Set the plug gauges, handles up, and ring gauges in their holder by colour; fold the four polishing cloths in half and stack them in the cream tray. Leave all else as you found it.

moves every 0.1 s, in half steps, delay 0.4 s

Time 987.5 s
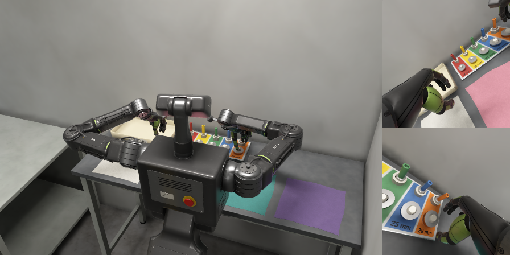C535 R546777601515598489556501583053t515512625i524581625m507581626r490540566l479539560e587726541 L451760605501600500460501408029t515475625i524432625m506431626r490460566l479461560e370733563

R527498458503488505500t500498500m500501500r500500501l500500501 L578508472e585520549
R527498458503488505500i500502500l500500501 L578506472500504500500e580498546
R527498458503488507500m500502500 L578506472500504500500e574482543
R527498458503488507500 L578508472500504500500e573474538
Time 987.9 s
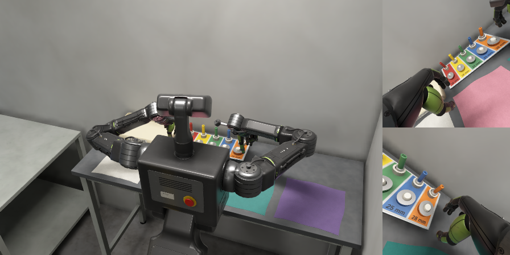C535 R552776593511599493548501587047t515516624i524579625m506578625r490540566l479539559e598726531 L468762599500600500457500410044t515482625i524423625m506423626r490460566l479461560e387745578

R527498460503488505500 L578510472500504500500e571474534
R525500460503488505500 L575514474500504498500e571480526
R525502460501488506500 L571522473e572488518
R523506459501490504500 L567528473500502500500e571502512
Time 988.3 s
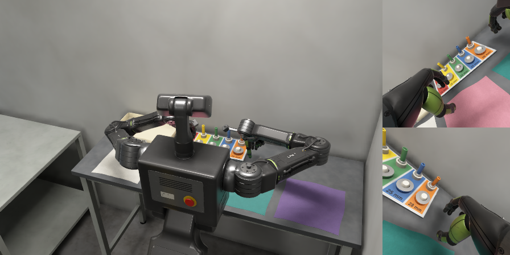C535 R557776584508600496540500592049t515515624i523579625m506579625r490540566l478539560e606726518 L485764594500600500454500411050t515485625i524421625m506420626r490460566l479461560e405745588

R523508459501492504500 L565534472e572516504
R521510461501492504500 L561536474e569522497
R518510464502492502500 L557534475
R515510468500494502500 L548528480
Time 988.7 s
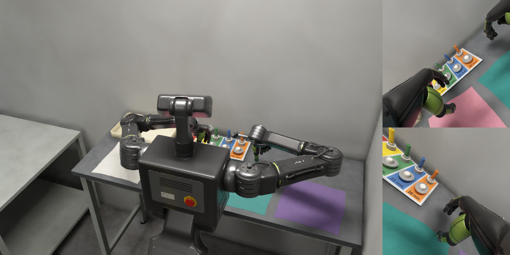C535 R563777576504600499531500595050t515514624i523579625m506579625r490540566l478539560e613726503 L502768589500600500452500412050t515485625i524421625m506420626r490460566l479461560e422741594

R511508473500496502500 L537522484
R505504481 L526516488
R504502487500498500500 L518512489
R503500492 L511506494
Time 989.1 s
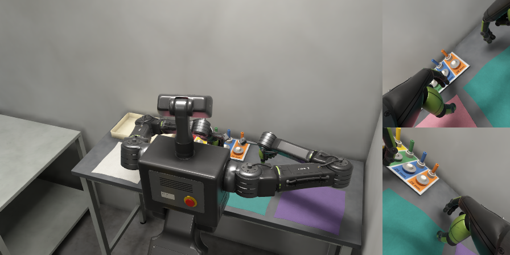C535 R569779567501600500525500597050t515514624i523579625m506579625r490540566l478539560e616727487 L517777583499600500452499412050t515485625i524421625m506420626r490460566l479461560e440746594

R501500496500498500500 L507502495
hold
R498498498 L498500500
hold
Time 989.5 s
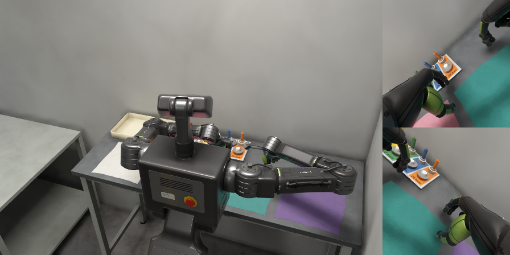C535 R570781563500600500523500597050t515514624i523579625m506579625r490540566l478539560e616727482 L523780580499600500452500412050t515485625i524421625m506420626r490460566l479461560e445748593

hold
hold
hold
hold
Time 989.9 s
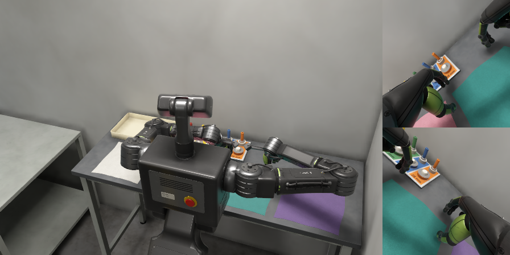C535 R571781563500600500522500598050t515514624i523579625m506579625r490540566l478539560e616727481 L524781580500600500452500412050t515485625i524421625m506420626r490460566l479461560e445748593

R494498501 L496498499
L494498499
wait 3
B497499500
B485497500
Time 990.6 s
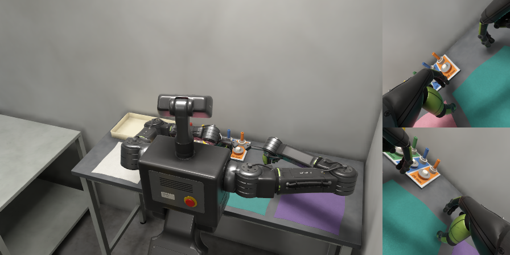C535 R570781563500600500522500598050t515514624i523579625m506579625r490540566l478539560e616727482 L524781580500600500452500412050t515485625i524421625m506420626r490460566l479461560e445748593

B470495501
L496492489 B458492501
B453491501
B457492501
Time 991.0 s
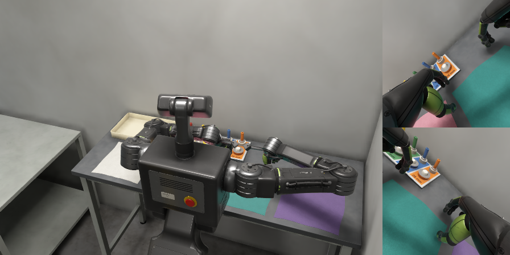C535 R570782561500600499522501598050t515514624i523579625m506579625r490540566l478539560e616727479 L524781579500600499452499412050t515485625i524421625m506420626r490460566l479461560e445748590

B468494500
B485497500
hold
hold
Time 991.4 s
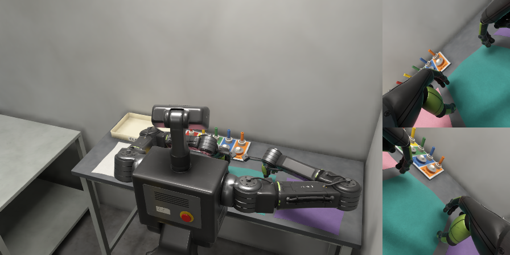C535 R566780540500600501522499598050t515514624i523579625m506579625r490540566l478539560e613727460 L519780557500600501452501412050t515485625i524421625m506420626r490460566l479461560e441748571

hold
hold
hold
hold
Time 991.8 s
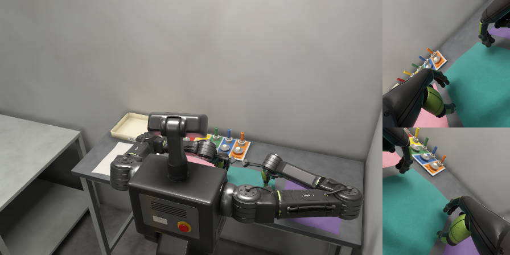C535 R566781538500600500522500598050t515514624i523579625m506579625r490540566l478539560e612727458 L519781556500600500452500412050t515485625i524421625m506420626r490460566l479461560e440748567

hold
hold
hold
R498502498 L498502498
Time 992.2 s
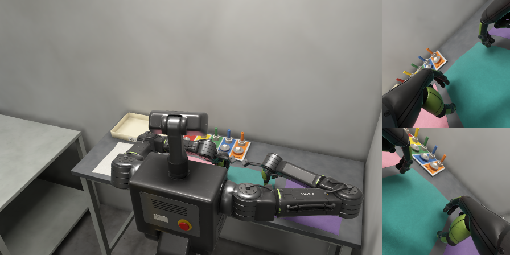C535 R566781538500600500522500598050t515514624i523579625m506579625r490540566l478539560e612727457 L519781555500600500452500412050t515485625i524421625m506420626r490460566l479461560e440748568

R499506496 L498506498
R496510497 L498510498
R496514497 L498514500
R498520498 L498520500
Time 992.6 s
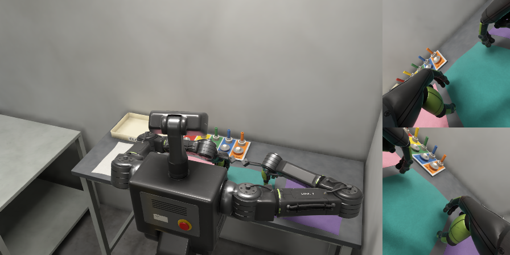C535 R566781538500600500522500598050t515514624i523579625m506579625r490540566l478539560e612727457 L519781556500600500452500412050t515485625i524421625m506420626r490460566l479461560e440748568

R498522498 L496524499
R498522498 L498524500
R498520498 L498522500
R498516498 L498516498
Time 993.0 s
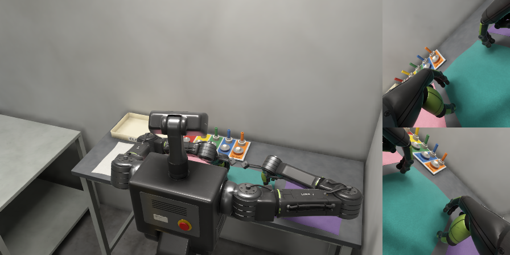C535 R566785538500600500522500598050t515514624i523579625m506579625r490540566l478539560e612728457 L519785556500600500452500412050t515485625i524421625m506420626r490460566l479461560e440750567

R498510498 L498512498
R498506500 L498506498500500498500
L498502500
hold
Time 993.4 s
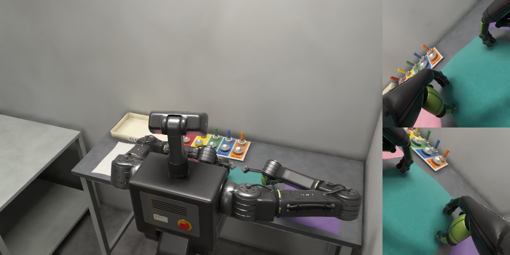C535 R566789538500600500522500598050t515514624i523579625m506579625r490540566l478539560e612729457 L519789556500600500452500412050t515485625i524421625m506420626r490460566l479461560e439752566

R496498497
hold
hold
hold
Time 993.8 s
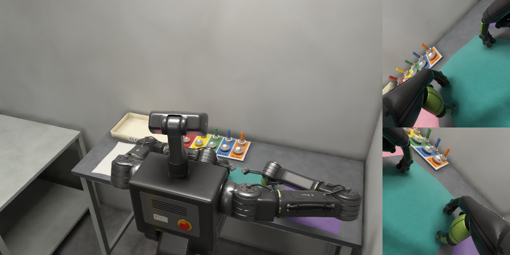C535 R566791538500600500522500598050t515514624i523579625m506579625r490540566l478539560e612730457 L519791556500600500452500412050t515485625i524421625m506420626r490460566l479461560e438753566

R498500500 L498500498
R498504500 L498504498
R498504500 L498506500
R498504498 L496504499
R496504497 L496504499
R496504499t500501500 L498506498t500498500m500501500
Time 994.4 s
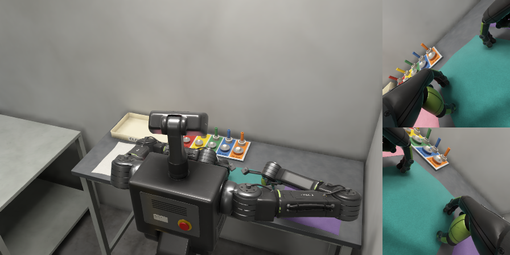C535 R566791538500600500522500598050t515514624i523579625m506579625r490540566l478539560e612730457 L519791556500600500452500412050t515485625i524421625m506420626r490460566l479461560e438754566

R498506500t500512499i500494500m500495500r500500498l501500499 L498506500t500493499i499503500m500503499r500500499l500500499
Rt502524496i500489499m500489498r500500497l501500497 L498504500t500498500i499500500m500501500r499500500l500499500
R498504498t503534491i499484497m500485496r500500497 L498506500t500493499i500503500m500504499r500500499l500500499
Rt502525493i499485497m500488497r500500497l501500497 L498508500t500488498i500505499m500506499r500500497l501500497
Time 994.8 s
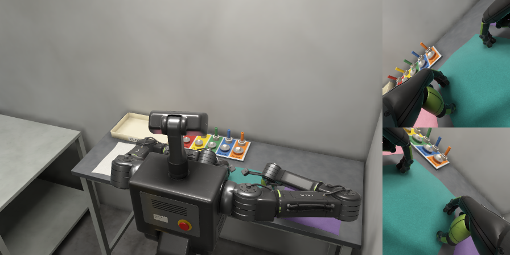C535 R566792537500600500522500598050t515514624i523579625m506579625r490540566l478539560e612731457 L519793556500600500452500412050t515485625i524421625m506420626r490460566l479461560e438754565

Rt500506499i499490499m500495500r500500497 Ll501500497
R498502498t498474507i501509502m500511504r500500502l500500503 L496506501t501490499r500500497
Rt498472507i501514502m500513503r500501503 L497504504t501493499i500501500r500500497l501499498
R498498502500500500500i501515502r500501503 L500498502500500500500l500500498
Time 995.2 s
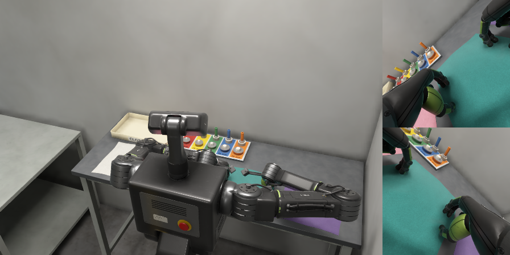C535 R566792538500600501522499598021t517535621i523573625m506569623r490540564l479539557e611731457 L519793556501600500452500412046t515483624i523422625m506422625r490460565l478461559e438755565

Rt499487501i501513501m500507501r500500502 Lr500499497l500500498
Rt499490500i501509500 L498500500t500497500i500501500m500501500l500499498
R498502498t499491500m500501500 Lt500498500i500501500
Rt499491501i501503500 L496498497m500501500r500499499l500499499
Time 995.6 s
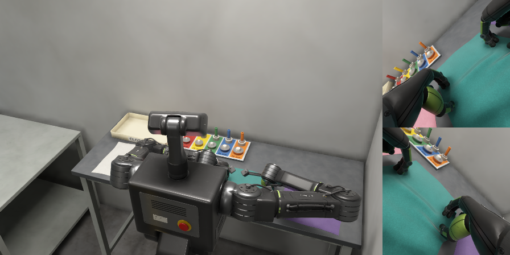C535 R566793537500600501522499598028t516528623i523571625m506572624r490540564l479539558e611731457 L519794555500600500452500412038t515479624i523427624m506427624r490460562l479461556e438755565

Ri500501500
Rt499491501i500498500 Lt500501501i500501501m500501501r500499500
Ri499495500 Lm500500501r500500501l500500501
Ri499494500 Lr500500502l500501502
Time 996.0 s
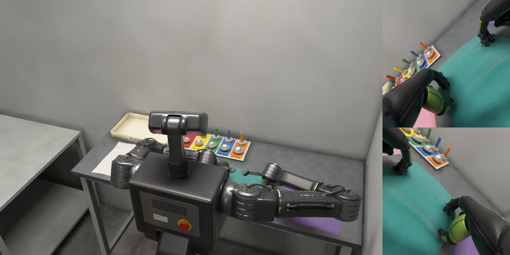C535 R566792538500600501522499598045t515519623i524582625m506577625r490540566l479539560e612731457 L519794555500600500452500412031t516474623i523428624m506428624r490459559l479460553e438755565

L498502498i500501500m500501500r500501503l501501503
Ri500498500 Lr500501503
L498504498l500500502
Lt500496499i500503499m500503499r500500502
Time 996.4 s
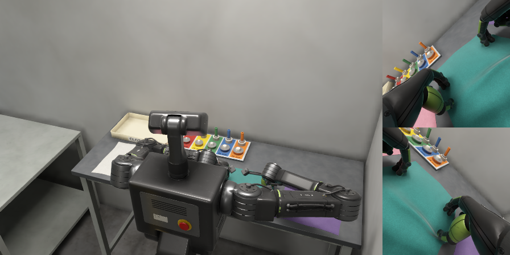C535 R566792538500600501522499598046t515517624i524580626m506577625r490540566l479539560e612731457 L519793555500600500452500412031t516474624i524428625m506428625r490459559l478459554e438755565

Lt501481495i499510498m500509497r499500500
Lt503466487i498518495m499516494r499499498l500500498
R496504497 Lt505461480i498522493m499518492r500500497
Lt504474485i498518494m499515494r500500497l501499498
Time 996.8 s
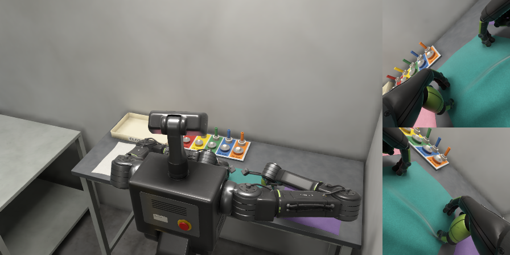C535 R566792538500600501522499598046t515516624i524577626m506577625r490540566l479539560e612731457 L519793555500600500452500412031t515474624i523428625m506429625r491460562l479460556e438755565

Lt503485491i498514495m500510497r500499497l501499498
R498498500 Lt498518510i501496503m501494507r500500506l501501505
Rt500494501 Lt498516509i501497503m501494507r500501507
Ri500499500 Lt498513508i501498503m500497505
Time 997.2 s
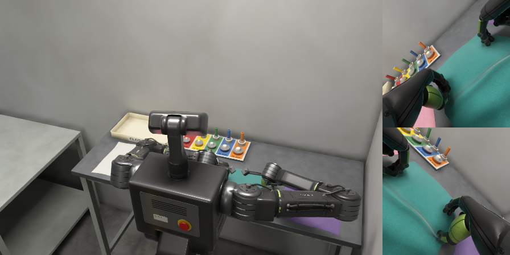C535 R566792538500600501522499598046t515516624i524577626m506577625r490540566l479539560e611731458 L519794555500600500452500412000t517446615i523441622m506445619r490459560l478460555e438755565

Rt500499500 Lt499502503i501500502m500502502l500500501
Rt501500500 Lt499498501i501502501m500503501
Lt500496500i501504500m500504500
Rt501501500 Lt500494500i500505500m500505500
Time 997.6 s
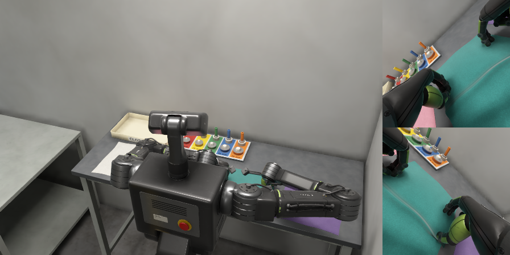C535 R566792538500600500522500598050t514512625i524577626m506577625r490540566l479539560e611731458 L519794555500600500452500412001t516459623i523441624m506444624r490460565l479461559e438755565

R500500502t501502500 L498504500i500506500m500505500
R501500506t501503500 L498504502i500505500m500505500
R501502508t500504500 L497504504i500506499
R500502510t500506500i500501500 L497504504t501484495i498507497m499506497r500500499
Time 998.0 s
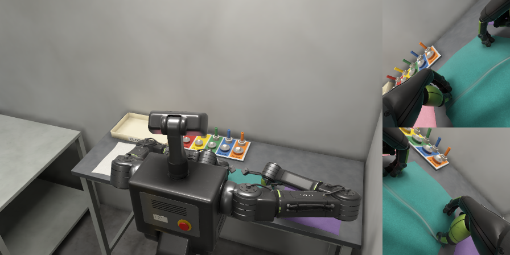C535 R566792538500600500522500598049t515512625i524576626m506577625r490540566l479539560e611731458 L519793555500600500452500412000t515459625i524444625m506447625r490460566l479461560e438755565

R502502511t500508499 L499504504t503467485i496514493m498513492r500500497l500500498
R504502511t500510499 L499504506t506453472i493520489m498520486
R504500511t501510499m500499501 L499504506t507453470i493520489m497520486r500500497l501500497
R504500511t500509499i500503500 L499502506i491519490r500500497
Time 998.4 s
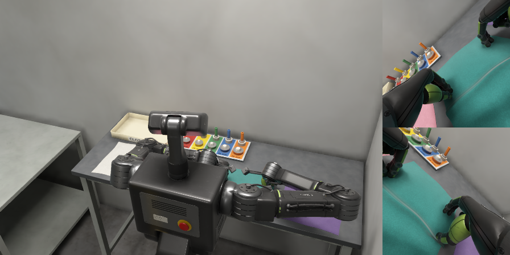C535 R566792539500600500522500598051t515510625i523575625m506577625r490540566l479539560e611731459 L520793556500600500452500413000t515458626i524449626m506451626r490460566l479461560e438755565

R502502511 L499502506t506463475m498513491r500500497l501499497
R502502511m500503501 L499502506t506466477i493519490r500500497
R502502511i501502500 L499504506r500500497l500500498
R504502511m500505501 L499504506t506466476r500499497l500500498
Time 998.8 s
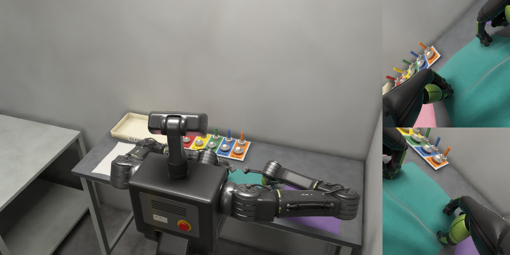C535 R567792541500600500522500598045t515516624i523576625m506577625r490540566l479539560e611731460 L520794556500600500452500413000t516446622i525451625m505458621r490460563l479461557e438755565

Rt500502500m500506501 L499504506l500500498
Lr500499498l500499498
Rt500501501m500506501 Lr500499499
Lr499499499l500499499
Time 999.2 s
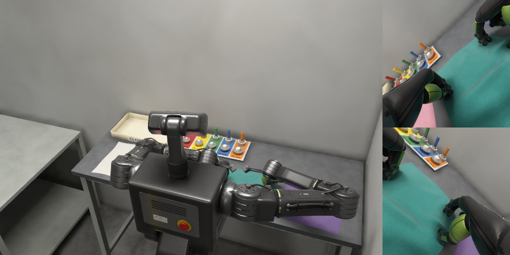C535 R567792543500600501522499598041t515519624i523577625m506573625r490540566l479539560e611731461 L520794557500600500451500413000t515444621i524453624m505460620r490460560l479460554e438755565

Rt500501500i500499500m500505501 Lr499499499l500499499
Rt500501500 Lr499499499
R500502502 L497502504r500498499
R500498502t499500500 L497498504
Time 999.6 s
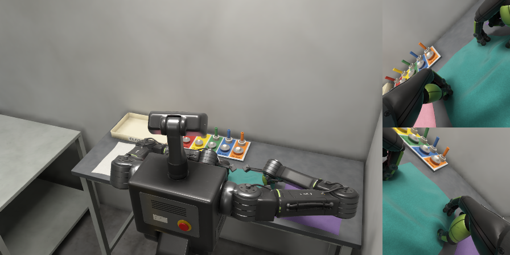C535 R568792543500600501522499598043t515519624i524578625m506576625r490540566l479539560e611731461 L520794557500600499451500413000t515444621i524454624m505460620r490459557l478459552e438755565

R500492502m500502500 L497494504
R498486500 L498490502
R496482497t500490500i499508500m500507500 L496484499t505471480i494515492m499507495r500500501
R495478491m500506500 L494480497502498500500t502496496i498499499m501489503r500502504l500501501
R494478487m500504500 L495478495t500529504i501475502m502468506r500503508l501502505
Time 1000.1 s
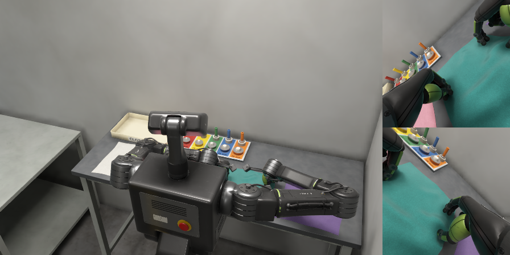C535 R568792543500600500522500598045t515518625i524577625m506579626r490540566l479539560e611731461 L520794558500600499452500413000t515444621i524453624m505460620r490457556l478458551e438755565

R492480485i500502500 L497476493t500548504i501469502m502457506r500502505l501503506
R491482482498500500500 L495476493t499548505i501468502m501459507l501501507
R492484485 L495480493t497536502i499479500m500472503r500500502l500500504
R492486487 L495486495l500500502
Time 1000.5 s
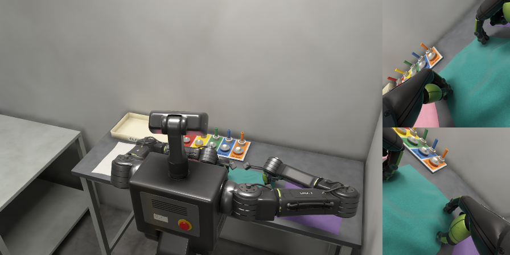C535 R568789543500600501522499598058t515511625i523583625m506585626r490540566l479539560e611730460 L520791558500600500452500412000t516443621i524451625m505458620r490457557l478459551e438754566

R493490491 L497490495t500504500i499497499m500498500r500500502l500500501
R495494493 L496492497r500500502
hold
R498496498
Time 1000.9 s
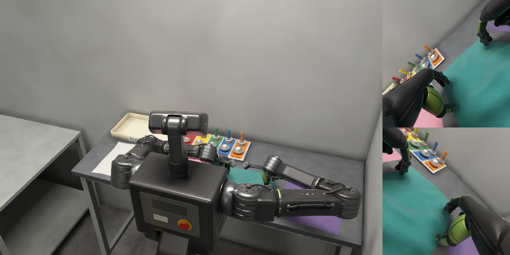C535 R567785539500600500522500598062t515508625i523585625m506586626r490540566l479539560e612729458 L520786557500600500453500412060t514490624i525416626m506415625r490460563l479461559e439752566

hold
L498498498
hold
hold
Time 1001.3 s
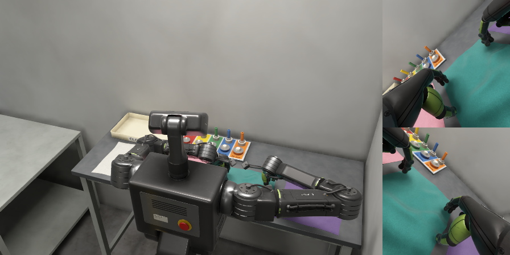C535 R566785538500600500522500598062t515508625i523585625m506586626r490540566l479539560e612728457 L519785556500600500452500412063t515492625i524415625m506414625r490460565l478461560e439751566

Li499499500m500501500
Lt500504500i498494501m499510498
Lt500511500i495487500m498530482
Lt501516499i494484499m499537464
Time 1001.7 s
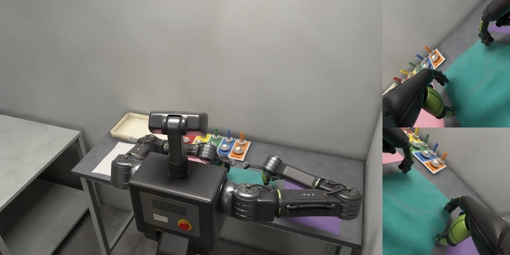C535 R566784538500600500522500598062t515508625i523585625m506586626r490540566l479539560e612728457 L519785556500600500453500412063t515492625i524415625m506414625r490460566l478461560e440751566

Lt501515498i494487497m501527458
Lm501512472
Lm501504489
Lm500501493
Lm500500495
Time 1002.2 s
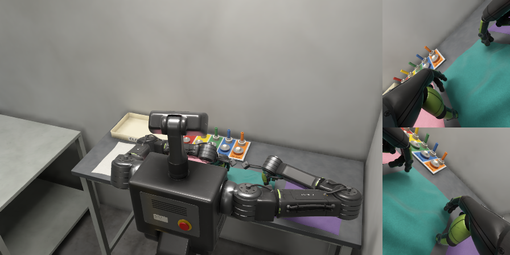C535 R566784538500600500522500598062t515508625i523585625m506586626r490540566l479539560e612728457 L519785556500600500453500412067t515505624i518398625m505450598r490460566l478461560e440751566

Ri500501500 Lt500501500
Rt500497500i499504501m499493498
Rt500490501i496511501m499473486
Rt500484499i494516499m499464468
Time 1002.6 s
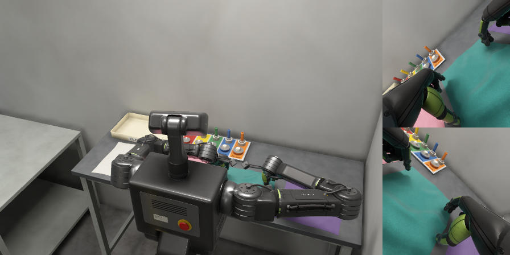C535 R566784538500600500522500598062t515508625i523585625m506586626r490540566l479539560e612728457 L519785556500600500453500412069t515512623i516399625m506456576r490460566l478461560e440751566

Rt500484498i493515497m501469456
Rm501485465
hold
Rm500499494
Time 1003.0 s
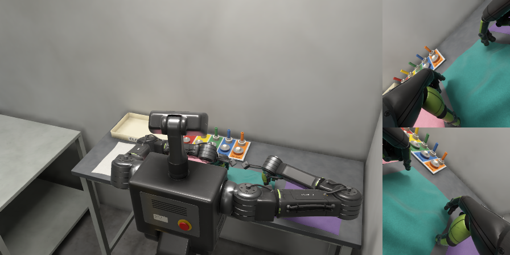C535 R566784538500600500522500598063t515504625i522591626m505574622r490540566l479539560e612728457 L519785556500600500453500412070t515513623i516399625m506456574r490460566l478461560e440751566

hold
hold
hold
hold
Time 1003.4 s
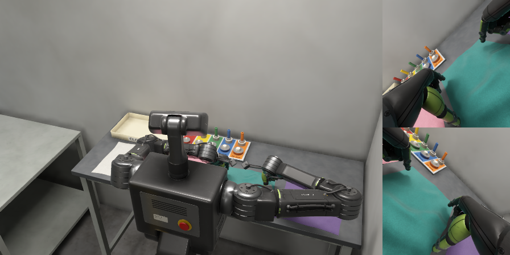C535 R566784538500600500522500598071t515488623i515606623m506544575r490540566l479539560e612728457 L519785556500600500453500412070t515513623i516399625m506456574r490460566l478461560e440751566

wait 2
Rt500502501i500498501 Lt500497501i499500500
R496500499t500515501i500488502 L498500500t500485501i500511500
R496504497t500511501i500489502 L498504498t500484503i500510502m500500499r500500499l500500499
R498506498t501512501 L496508497t500495500i500501499m501500500r500500501l501500500
R498508498i500496500 L497508495t500497499i500501499r500500501
R498512498t500497500i500494501 L499512496t500499499i500500499
R497514495t500513501i501477500m500500497r500500498l500500498 L499514496500502498500i500503500
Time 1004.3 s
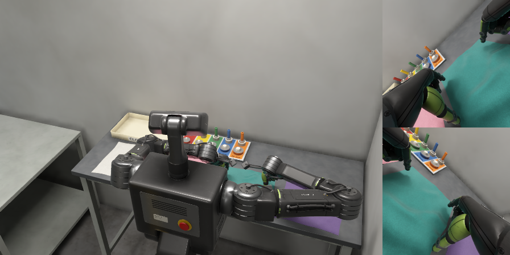C535 R566785538500600500522500598066t514491624i515602625m506543575r490540566l479539560e612728457 L520785556500600500452500412063t515508624i515402626m506456574r490460566l478461560e440751566

R497514495t500507500i500493501m500500499r500500499l500500499 L499514496t500479500i501521500m499500498r500500498l500500498
R496512497t501525497i501481498m500500498r500500498l500501498 L499514496t500499500i500502500m499500500r500501500l499500500
R498510498t500493498i499512499m500500502r500500501l500500501 L499510496r500500501
R498508498 L499506496r500500501l500500501
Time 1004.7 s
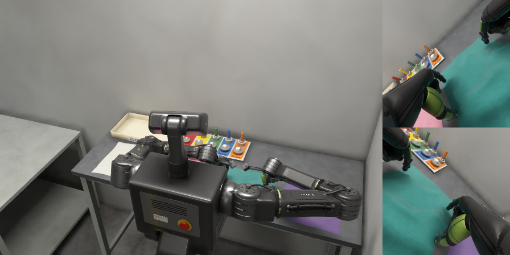C535 R566787538500600500522500598051t515502625i515592626m506543574r490540566l479539560e612729457 L519788556500600500453500412051t516498624i515408625m507456574r490460566l479461560e439753566

L498504498
R496500497
Li500499500
hold
